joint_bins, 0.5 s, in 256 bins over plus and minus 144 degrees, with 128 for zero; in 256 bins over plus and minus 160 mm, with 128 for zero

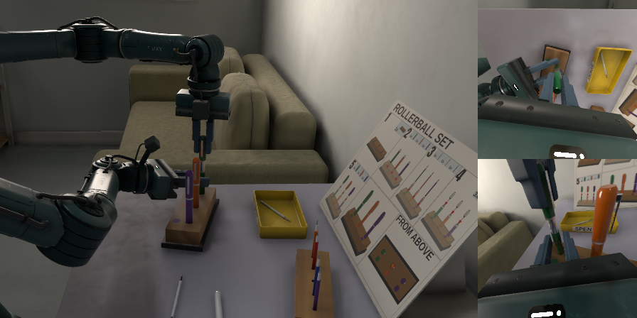R joints 55 -7 -93 73 -25 -72 -86, 550 158 79, 96 18 -19, 19 -98 2, 23. L joints 89 29 -85 75 -92 94 -66, 553 160 155, 0 0 -100, 93 -37 0, 15. Torso joints 326. Base. Camera 353 -808 548, 26 88 -39, 96 -26 5

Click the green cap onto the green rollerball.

128 128 128 128 128 128 128 53 127 128 127 128 127 127 128 0 128 128 128 128
